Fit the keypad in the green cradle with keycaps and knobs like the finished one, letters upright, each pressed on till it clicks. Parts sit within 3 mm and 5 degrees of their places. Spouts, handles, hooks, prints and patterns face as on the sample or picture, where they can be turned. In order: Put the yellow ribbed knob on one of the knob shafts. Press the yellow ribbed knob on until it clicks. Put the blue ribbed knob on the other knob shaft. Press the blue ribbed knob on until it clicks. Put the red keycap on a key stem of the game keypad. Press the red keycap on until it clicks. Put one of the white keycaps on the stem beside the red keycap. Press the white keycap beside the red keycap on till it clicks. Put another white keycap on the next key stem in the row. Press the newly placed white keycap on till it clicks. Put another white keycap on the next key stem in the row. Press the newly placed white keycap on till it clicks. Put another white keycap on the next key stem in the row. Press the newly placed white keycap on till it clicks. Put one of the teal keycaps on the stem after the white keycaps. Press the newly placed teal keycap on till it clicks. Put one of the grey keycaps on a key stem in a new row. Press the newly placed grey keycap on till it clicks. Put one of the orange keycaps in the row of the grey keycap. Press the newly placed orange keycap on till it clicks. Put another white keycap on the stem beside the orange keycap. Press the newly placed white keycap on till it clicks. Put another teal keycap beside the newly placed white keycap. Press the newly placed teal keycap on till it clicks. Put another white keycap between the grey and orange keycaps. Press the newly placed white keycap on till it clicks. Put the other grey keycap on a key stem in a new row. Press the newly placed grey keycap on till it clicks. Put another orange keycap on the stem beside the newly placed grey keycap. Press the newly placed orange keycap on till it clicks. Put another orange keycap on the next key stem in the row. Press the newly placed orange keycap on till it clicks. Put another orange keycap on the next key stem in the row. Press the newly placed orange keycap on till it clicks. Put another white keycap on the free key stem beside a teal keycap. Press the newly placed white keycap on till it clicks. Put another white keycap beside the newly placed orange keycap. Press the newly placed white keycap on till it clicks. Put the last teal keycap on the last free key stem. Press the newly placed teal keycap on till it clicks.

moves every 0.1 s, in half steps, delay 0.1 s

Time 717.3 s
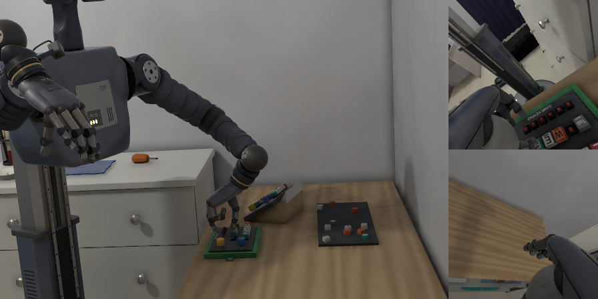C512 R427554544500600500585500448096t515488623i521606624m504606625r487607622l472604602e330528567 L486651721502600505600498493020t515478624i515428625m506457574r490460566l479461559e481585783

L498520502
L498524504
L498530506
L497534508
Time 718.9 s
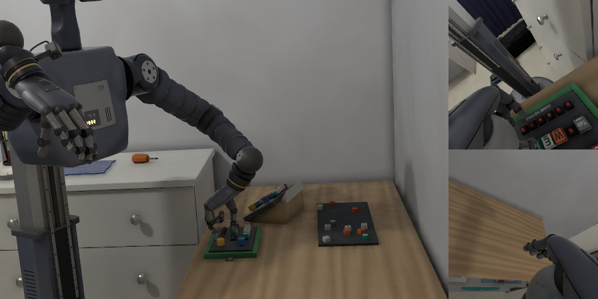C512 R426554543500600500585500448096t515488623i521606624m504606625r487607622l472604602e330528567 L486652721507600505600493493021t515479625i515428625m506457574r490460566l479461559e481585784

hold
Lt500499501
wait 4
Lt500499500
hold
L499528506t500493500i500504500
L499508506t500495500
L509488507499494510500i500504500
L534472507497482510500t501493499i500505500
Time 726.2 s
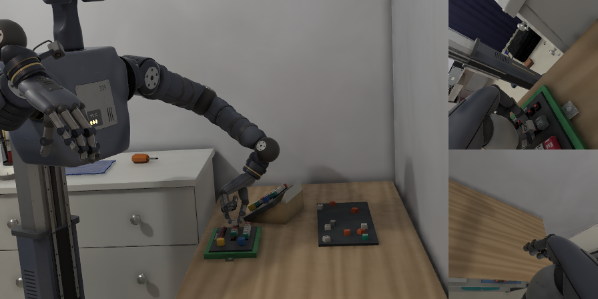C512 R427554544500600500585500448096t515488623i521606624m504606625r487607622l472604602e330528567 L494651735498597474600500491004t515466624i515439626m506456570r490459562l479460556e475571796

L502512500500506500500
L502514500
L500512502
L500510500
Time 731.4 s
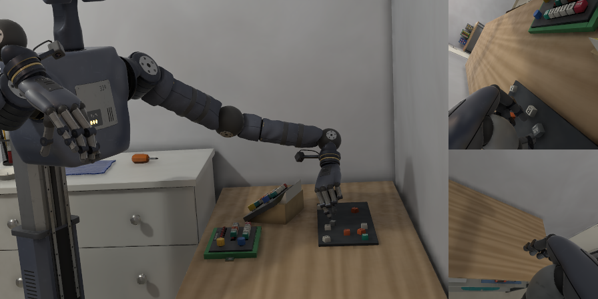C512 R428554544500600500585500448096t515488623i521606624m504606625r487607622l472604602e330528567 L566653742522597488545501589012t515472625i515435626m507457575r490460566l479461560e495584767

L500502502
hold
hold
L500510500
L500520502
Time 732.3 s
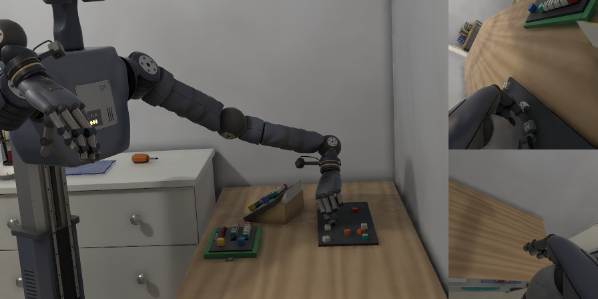C512 R427554544500600500585500448096t515488623i521606624m504606625r487607622l472604602e330528567 L566658742523597488545500589012t515472625i515435626m507457575r490460566l479461560e496585763

hold
hold
Lt500494500i500505500
hold
Lt500494500i500506500
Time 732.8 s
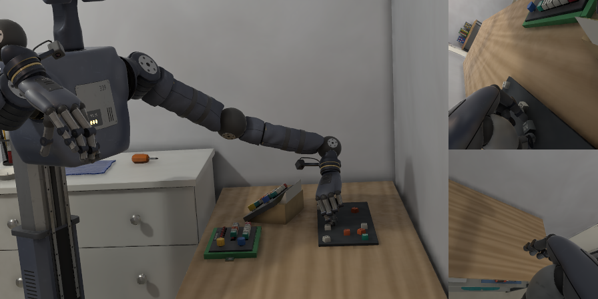C512 R427554544500600500585500448096t515488623i521606624m504606625r487607622l472604602e330528567 L566658742523597488545500589006t515468625i515438626m507457575r490460566l479461560e496585763

Lt500497500
Lt501496499i501505499m500500498r500500499l500500499
Li501504498m500500497r500499498l500500498
L500490502m500500497r500500497l500500498
L500468502m500500497r500500497l501499498
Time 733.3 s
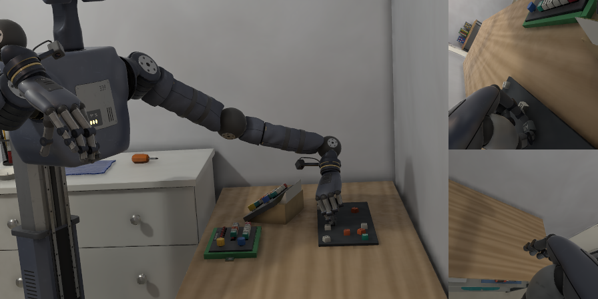C512 R427554544500600500585500448096t515488623i521606624m504606625r487607622l472604602e330528567 L566658742523597489545500589005t515467625i516439626m507457572r490460564l478461558e496585764

L486452497500506500500
L459446489500518500500e465490563
L431458480500530500500
L410480474498540500500
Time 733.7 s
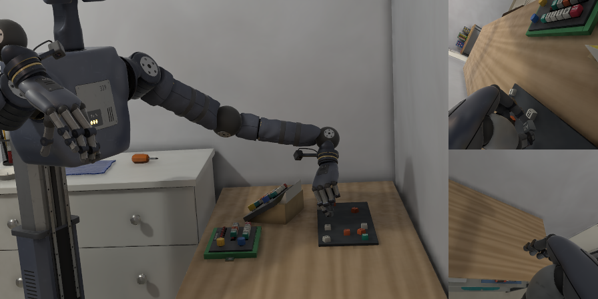C512 R427554544500600500585500448096t515488623i521606624m504606625r487607622l472604602e330528567 L560648741522597487553499585005t515467625i516439625m507457570r490460562l479460557e489583776

L398494473498544502500
L393500479500546502500
L393500485500548502500
L392500493498548502500
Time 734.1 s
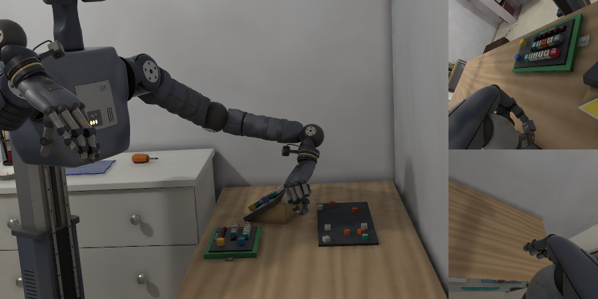C512 R427554544500600500585500448096t515488623i521606624m504606625r487607622l472604602e330528567 L538647736517597481577499563005t515467625i516439625m507457570r490460562l479460557e480581787

L394500501498548500500
L393502507498548500500
L393502513500548502500
L394500517500546502500e485446535
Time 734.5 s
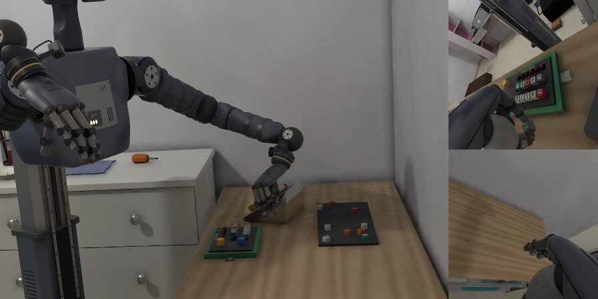C512 R427554544500600500585500448096t515488623i521606624m504606625r487607622l472604602e330528567 L514647736509597476595499532005t515467625i516439625m507457570r490460562l479460557e474574796

L396500519500546502500
L398502520500546502500
L416508517500538502500
L447522510498524502500
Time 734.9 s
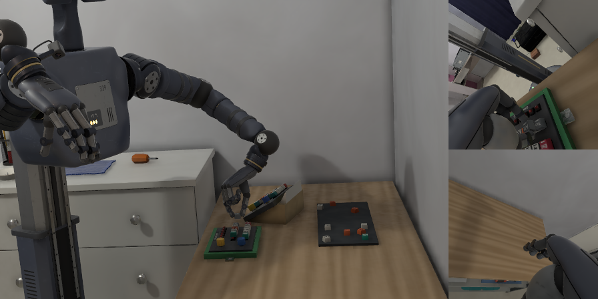C512 R427554544500600500585500448096t515488623i521606624m504606625r487607622l472604602e330528567 L491647740500597475600500498005t515467625i516439625m507457570r490460562l479460557e473562801

L474524504498510500500
L492512501500502500500
hold
hold
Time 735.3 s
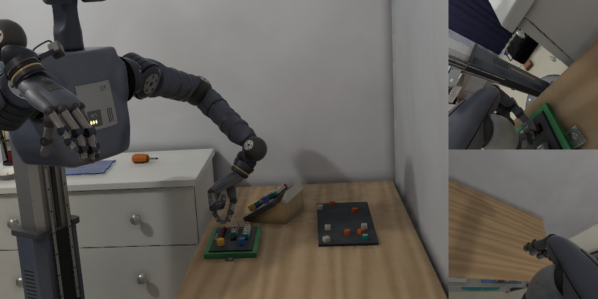C512 R427554544500600500585500448096t515488623i521606624m504606625r487607622l472604602e330528567 L486651741498597474600500491005t515467625i516439625m507457570r490460562l479460557e472564801

hold
L500506500500502500500
L500512500
L502514500
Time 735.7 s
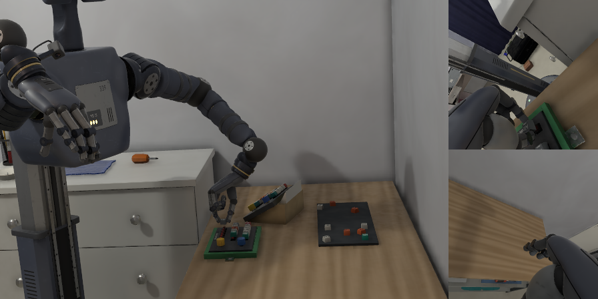C512 R427554544500600500585500448096t515488623i521606624m504606625r487607622l472604602e330528567 L486652741498597474600500490005t515467625i516439625m507457570r490460562l479460557e471566801

L502514500
L500512500
L500508500
L500504500
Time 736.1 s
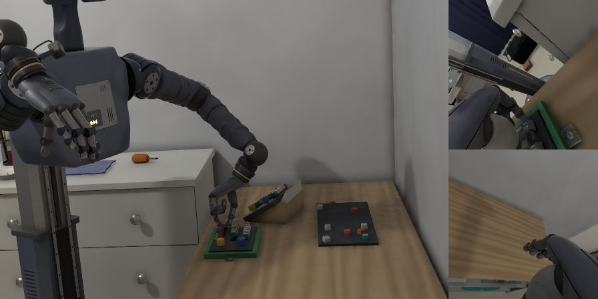C512 R427554544500600500585500448096t515488623i521606624m504606625r487607622l472604602e330528567 L486654741498597474600500490004t515467625i516439625m507457570r490460562l479460557e470568800

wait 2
Lt500498500i500502500
L500502500502500500500t501500500i500501500
Lt500502500i500499500
L500500500t500503500i500497500
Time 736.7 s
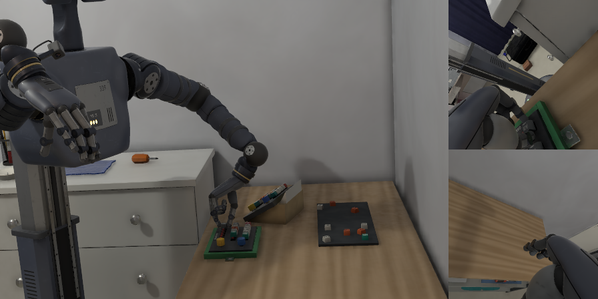C512 R427554544500600500585500448096t515488623i521606624m504606625r487607622l472604602e330528567 L486654741498597475600500490005t515468625i516438626m507457570r490460562l479460557e470569800

Lt500504500i500496500
L500498500t500508500i500492500m500500501r500500501l500500501
L498488500t500508500i499493500m500500502r500500502l500500502
L498480500502500500500t500508500
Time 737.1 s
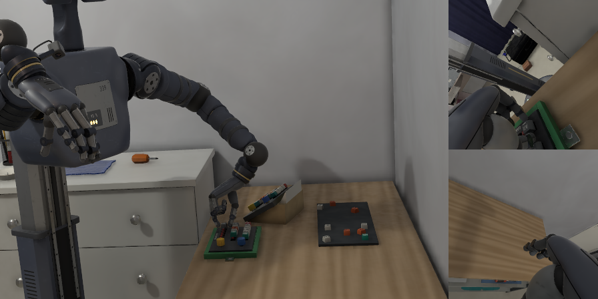C512 R427554544500600500585500448096t515488623i521606624m504606625r487607622l472604602e330528567 L486654741498597475600500490013t515472625i516432626m507457571r490460563l479460557e471568800

L492478499510500499500t500507500m499500502r500500502
L484482497518500498500i500499500m499500502r500500502l500501501
L476490496526500496500t500501500
L472496494532500497500t500499500m500500501
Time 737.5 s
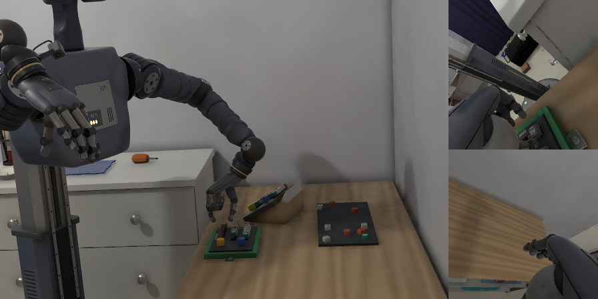C512 R427554544500600500585500448096t515488623i521606624m504606625r487607622l472604602e330528567 L484650741499599484600499490022t515480625i515429626m506457573r490460566l478461559e472566800

L474502494530500497500
L480506496524500496500
L490512499
L496518500
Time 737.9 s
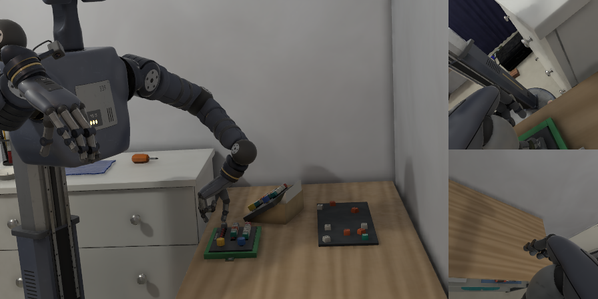C512 R427554544500600500585500448096t515488623i521606624m504606625r487607622l472604602e330528567 L479651741502600504599498490021t515479625i515428626m506457574r490460566l478461559e472574797

L498520502500500500500
L498522504
L498528506
L498534506
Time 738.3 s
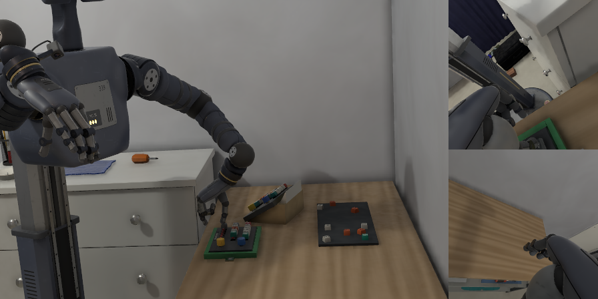C512 R427554543500600500585500448096t515488623i521606624m504606625r487607622l472604602e330528567 L479652741504600505599496490021t516479624i515428626m506457574r490460566l478461559e472574797

Lt499499501
L497532508
hold
Lt498499502
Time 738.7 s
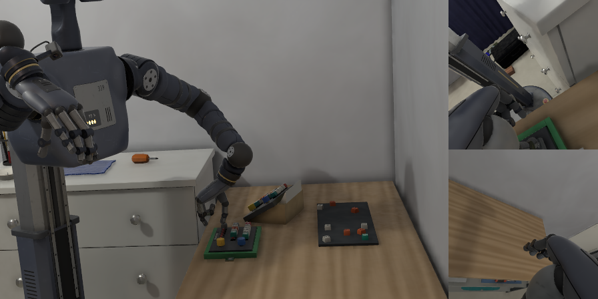C512 R427555543500600500585500448096t515488623i521606624m504606625r487607622l472604602e330528567 L479652741506600505599494490021t516479624i515428626m506457574r490460566l478461559e472573797

L498528506t499498501i500505500
L498512506t499497501i500506500
L503494506501496510500
L526476502499476508500t500495500
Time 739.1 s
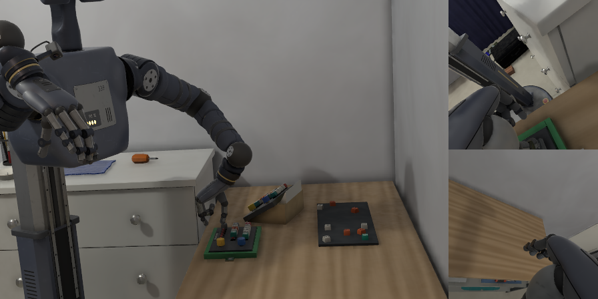C512 R427555544500600500585500448096t515488623i521606624m504606625r487607622l472604602e330529567 L479652741505600505599495490019t515479625i515433626m506457574r490460566l478461559e472573798

L551464494499452506500t500494500
L575474488500430504500t500496499i500505499r500500499
L596492484498412500500t500497500i500501500r501500500
L604500485498404500500r500500501
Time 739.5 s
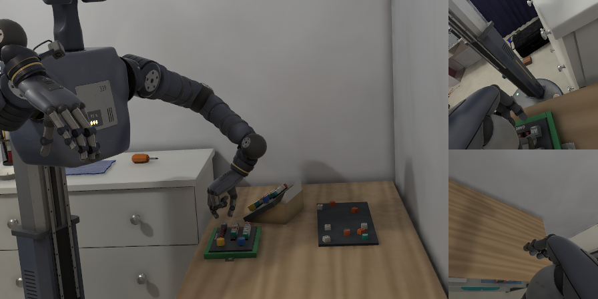C512 R427554544500600500585500448096t515488623i521606624m504606625r487607622l472604602e330528567 L491647739500600506595498531011t515472624i515436625m506457574r490460566l478461559e473569798

L605502487498404500500r500500501
L606502485498404498500
L604500485498402496500
L603500491500402496500
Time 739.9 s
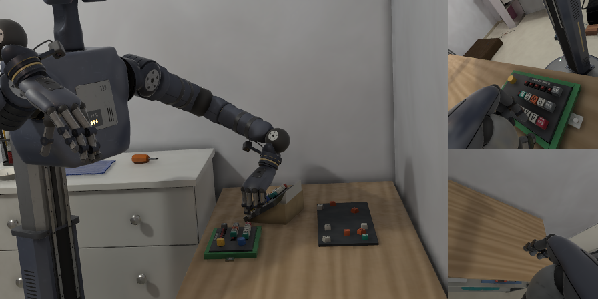C512 R428554544500600500585500448096t515488623i521606624m504606625r487607622l472604602e330528567 L514647736497600503550499586011t515472625i516435626m506457574r490460566l478461559e472573797

L602500499500402498500
L602502509500400496500
L599502520500400496500
L592500532500402496500
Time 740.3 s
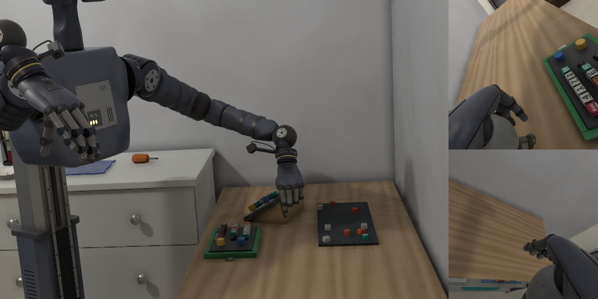C512 R427554544500600500585500448096t515488623i521606624m504606625r487607622l472604602e330528567 L536647736496600501478499598011t515472625i516435626m506457574r490460566l478461559e470575797

L587500541502404496500
L582500549502406496500e498508496
L582500555502408496500e493534485
L581500561502406496500e500550472
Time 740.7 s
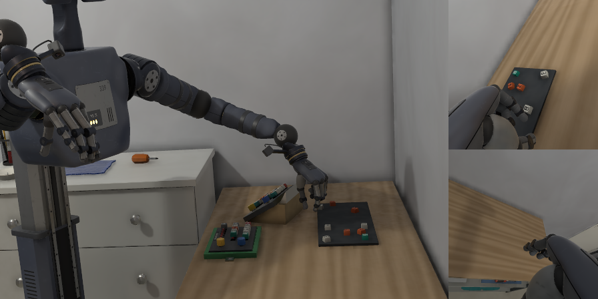C512 R427554544500600500585500448096t515488623i521606624m504606625r487607622l472604602e330528567 L555647746497600498419498559011t515472625i516435626m506457574r490460566l478461559e470577796

L583500563504404496500
L585500563504402496500
L585500561504402496500
L583504559504406498500
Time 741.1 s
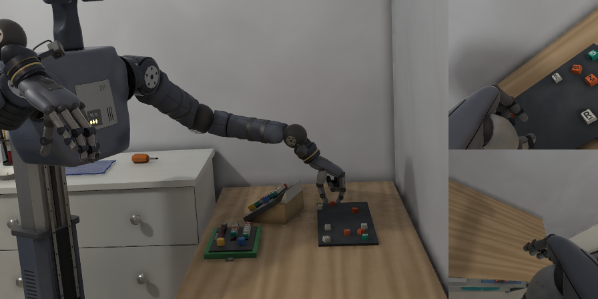C512 R427554544500600500585500448096t515488623i521606624m504606625r487607622l472604602e330528567 L573647759499600498400499491011t515472625i516435626m506457574r490460566l478461559e476589784

L578512557504412498500
L553524539506438499500
L525532516506470501500
L507524507504490500500
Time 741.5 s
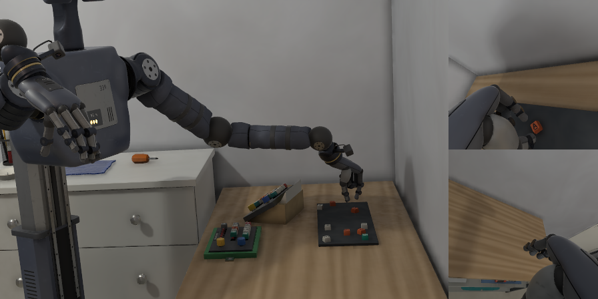C512 R428554544500600500585500448096t515488623i521606624m504606625r487607622l472604602e330528567 L586650769500600498418499443011t515472625i516435626m506457574r490460566l478461559e486593769

L502508502502498498500
hold
L500500500
hold
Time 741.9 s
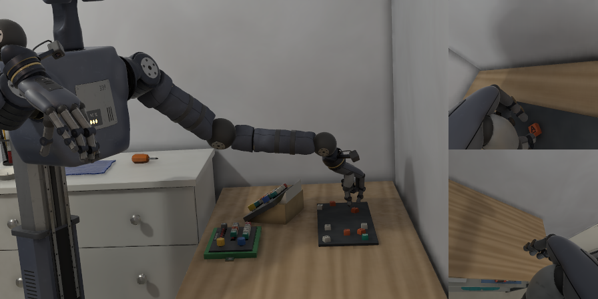C512 R427554544500600500585500448096t515488623i521606624m504606625r487607622l472604602e330528567 L587653770500600500421500439011t515472625i516435626m506457574r490460566l478461559e488593766

L500508500
L500518500
L500524500
L500522500
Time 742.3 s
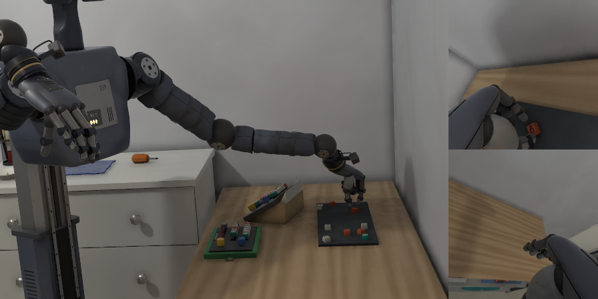C512 R427554544500600500585500448096t515488623i521606624m504606625r487607622l472604602e330528567 L587656770500600500421500439011t515472625i516435626m506457574r490460566l478461559e488594765

L500514500
hold
hold
Lt500497500i500503500
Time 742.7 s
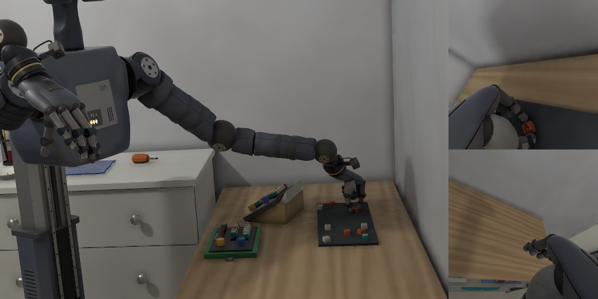C512 R427554544500600500585500448096t515488623i521606624m504606625r487607622l472604602e330528567 L587658769500600500421500439011t515471625i516435626m506457574r490460566l478461559e489594764

Lt500494500i500506500
Lt500494500i500506500
Lt500494500i501506500
Lt500496498i501505498r500500499
Lt500496498m500500498r500500497l501500498
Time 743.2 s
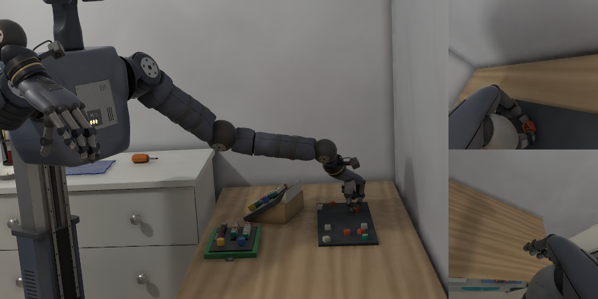C512 R427554544500600500585500448096t515488623i521606624m504606625r487607622l472604602e330528567 L587658769500600500421500439005t515468625i516439627m506457574r490460566l478461559e489594764

L500500500m500500497
L500484500i500503499m500500497r500500497l501499498
L498464498m500500497r500499498l500499498
L485448489500504500500
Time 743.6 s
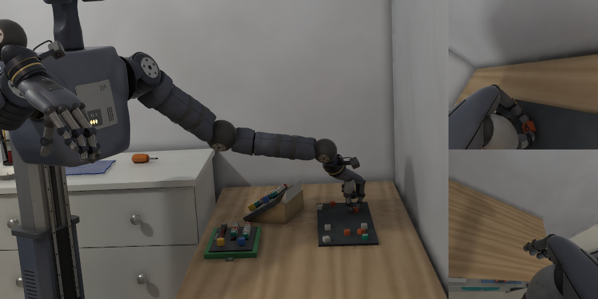C512 R428554544500600500585500448096t515488623i521606624m504606625r487607622l472604602e330528567 L587656769500600500421500439005t515468624i516440625m506456571r490460563l479460557e488594766

L464446475500508500500
L441464457500514500500e451504554
L424484443500518500500
L415498437498520502500
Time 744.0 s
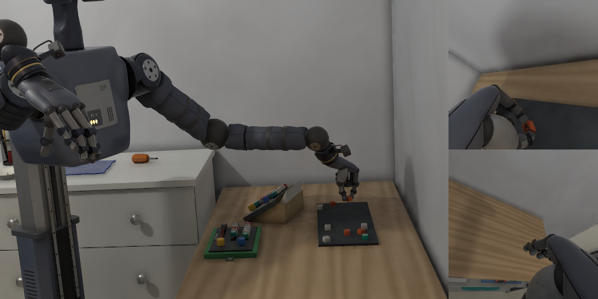C512 R427554544500600500585500448096t515488623i521606624m504606625r487607622l472604602e330528567 L578647763501600501416501445005t515468624i516440625m506456570r490459562l479460556e478595776

L415502435498520502500
L415502435500520502500
L415502435500520502500
L415500439498520500500e456500526
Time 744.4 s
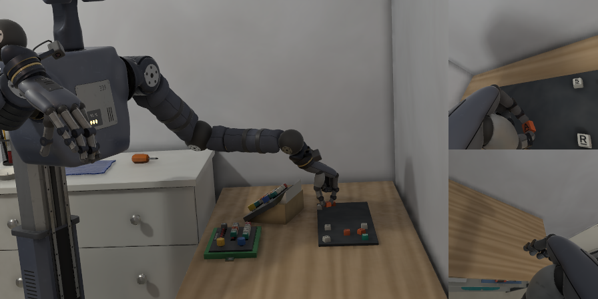C512 R427554544500600500585500448096t515488623i521606624m504606625r487607622l472604602e330528567 L559647749500600501409500458005t515468624i516440625m506456569r490459562l479460556e467597783

L411500442498520500500
L406502452500522502500
L403502460500522502500
L400500472500522502500
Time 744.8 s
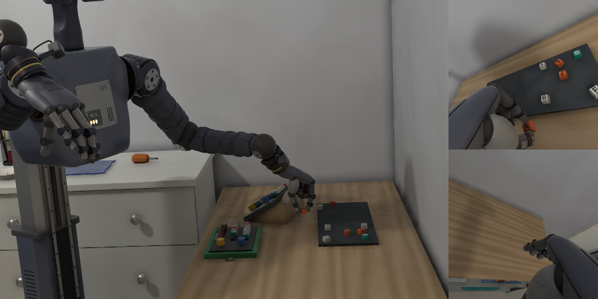C512 R427554544500600500585500448096t515488623i521606624m504606625r487607622l472604602e330528567 L539647737500600500404500473005t515468624i516440625m506456569r490459562l479460556e456596789

L397500483500520502500
L396500493500520500500e436466543
L396500499498520500500
L395502503500520502500
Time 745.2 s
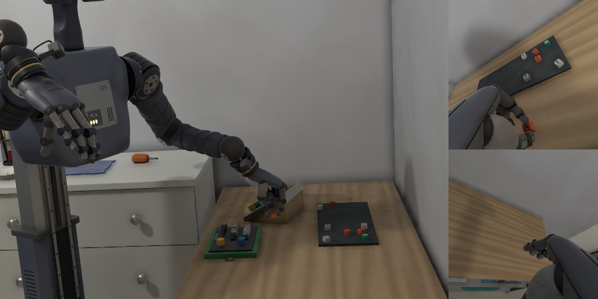C512 R427554544500600500585500448096t515488623i521606624m504606625r487607622l472604602e330528567 L520647734500600500401500487005t515468624i516440625m506456569r490459562l479460556e446592795

L395502505500520502500
L397500507500520500500e423446530
L401502506500520500500
L425514504500514500500
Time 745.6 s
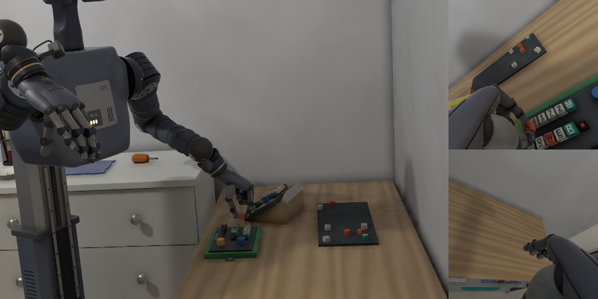C512 R427554544500600500585500448096t515488623i521606624m504606625r487607622l472604602e330528567 L494647736500600500400500504005t515468624i516440625m506456569r490459562l479460556e425579804

L458526502500508502500
L484522503
L496510502
L500502500500500500500
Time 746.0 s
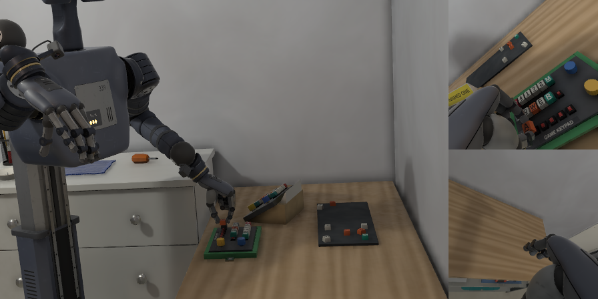C512 R427554544500600500585500448096t515488623i521606624m504606625r487607622l472604602e330528567 L486651736500600500400500509005t515468624i516440625m506456569r490459562l479460556e420577804

L500500500
L500500500
L500504500t501496499r500500499
L500510498
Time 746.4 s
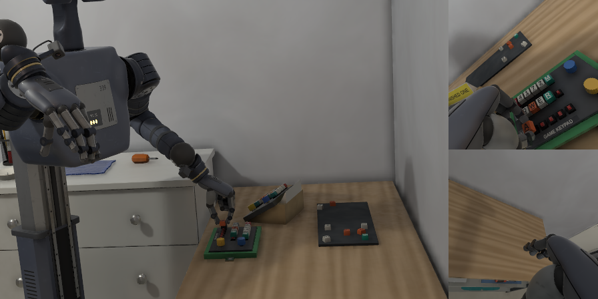C512 R427554544500600500585500448096t515488623i521606624m504606625r487607622l472604602e330528567 L486651736500600500400500509005t515468624i516440625m506456569r490459562l479460556e419578804

L502514498
L500514500
L500510500
L500508500
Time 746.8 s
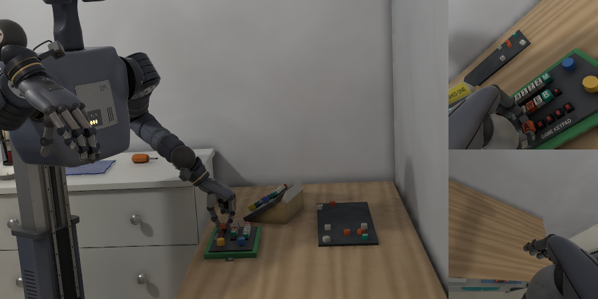C512 R427554544500600500585500448096t515488623i521606624m504606625r487607622l472604602e330528567 L486653736500600500400500509005t515468624i516440625m506456569r490459561l479460556e419579803

L500506500
hold
hold
hold
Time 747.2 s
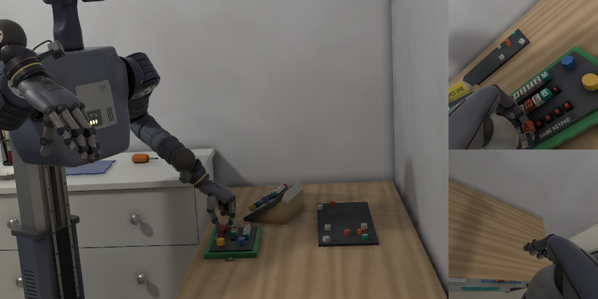C512 R427554544500600500585500448096t515488623i521606624m504606625r487607622l472604602e330528567 L486654736500600500400500509005t515468624i516439625m506456569r490459561l479460556e419580802

L500500500498500500500t500499500i500501500
Lt500501500i500499500
Lt500502500i500498500
Lt500503500i499497500
L500498500t500504500i499496500
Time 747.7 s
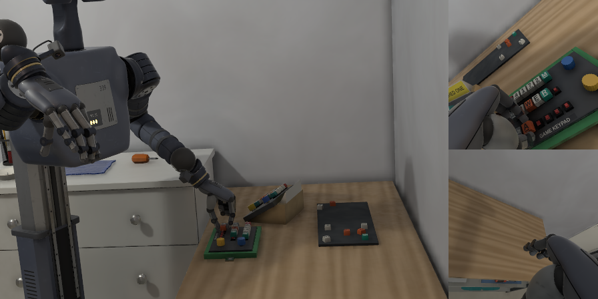C512 R427554544500600500585500448096t515488623i521606624m504606625r487607622l472604602e330528567 L486654736500600499400500509007t515469624i516438626m506456569r490459561l479460556e419579802

L502488500t500508500i499491500m500500502r500500502l500500501
L504480500i500492500l500500502
L516480501498500502500m500500502r500500502e529486512
L528486502496500506500i500497500m500500502r500500502l500500502e545484516
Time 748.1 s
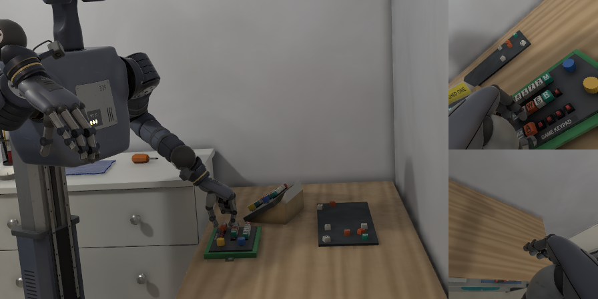C512 R427554544500600500585500448096t515488623i521606624m504606625r487607622l472604602e330528567 L487652736500600499400500509019t515477624i515430626m506456571r490459563l478460557e421577804

L534496501496500506500m500500502r500500502
L532504501496500506500m500500502
L518512502
L504516502498500500500i500501500r500500501l501501501
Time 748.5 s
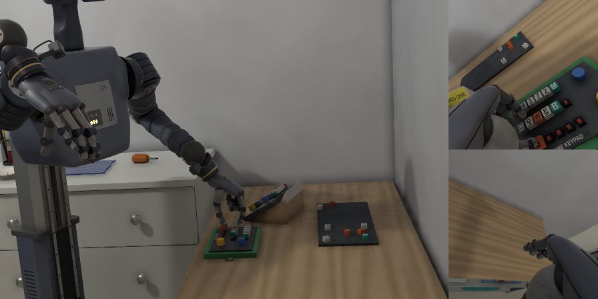C512 R428554544500600500585500448096t515488623i521606624m504606625r487607622l472604602e330528567 L493651736496600496401496509021t515478624i515428626m506457574r490459565l478460559e429577805

L498518504
L496524506
L495530508
L497536510
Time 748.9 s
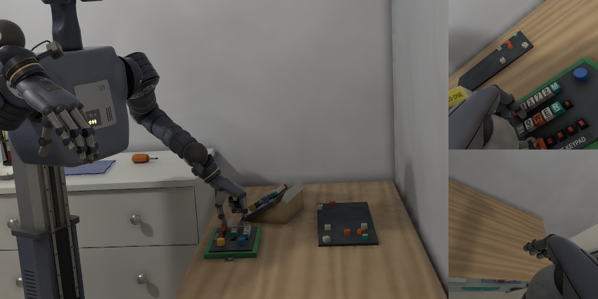C512 R427554544500600500585500448096t515488623i521606624m504606625r487607622l472604602e330528567 L493652736496600495401497509020t514477624i515428626m506457574r490459566l479461560e428577805

L497536510t502502502
hold
Lt502503502
Lt502504502
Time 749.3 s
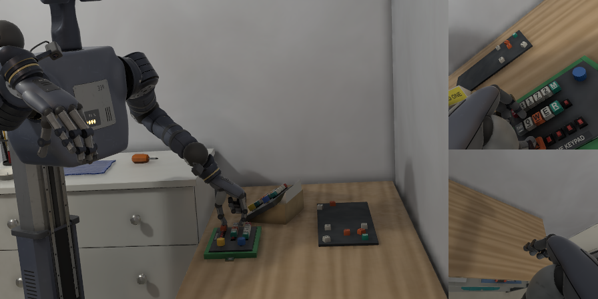C512 R426555544500600500585500448096t515488623i521606624m504606625r487607622l472604602e330528567 L493652736495600494401495510018t514476623i515428626m506457574r490459566l479461560e429576805

L497532510t501501502i500505500
L497514510t501499501i500506500
L503494508t501499501e492494501
L528476500500494496500t499498501i500501500
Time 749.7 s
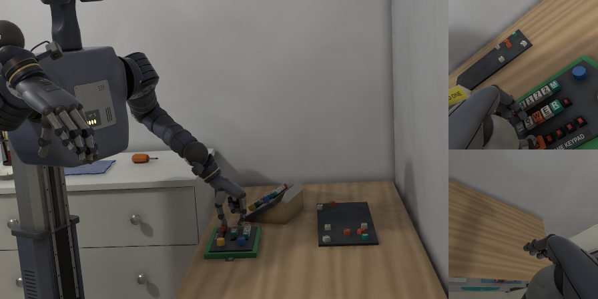C512 R427555544500600500585500448096t515488623i521606624m504606625r487607622l472604602e330528567 L492652737494600495401495510015t516474624i515432626m506457574r490459566l479461560e429575806

L555464493500490496500t499498500i500505499r500500499
L580474485502484496500t500497499i500505499m500500498r500500498l500500498
L600490480502480496500t500499500i500501500m500500501r500501500l500499500e581550469
L610498477502480498500m500500501r500500501l500500501e590550461
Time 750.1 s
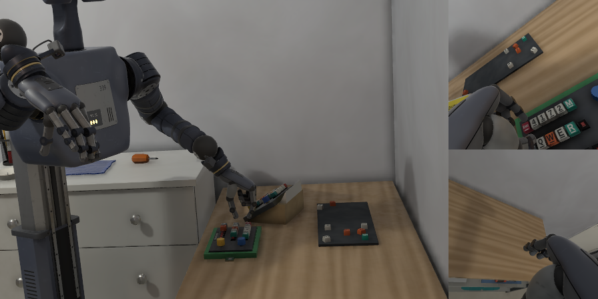C512 R427554544500600500585500448096t515488623i521606624m504606625r487607622l472604602e330528567 L506647734497600495400497500010t515472624i515437625m506457573r490459565l479461559e442582802

L610500479502480498500l500500501
L608500479502480498500
L608500479502480498500
L608498477502480498500
